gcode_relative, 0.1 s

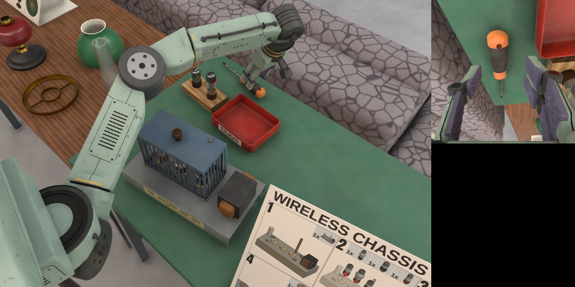R 856 241 80, -1 34 -94, -100 -2 0, 58. Base. Camera 318 -354 833, 32 49 -81, 83 -56 -2

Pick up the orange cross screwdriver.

G91 G1 X1.6 Y3.1 Z-8.1 A0.0 B0.0 C0.3 S58.1
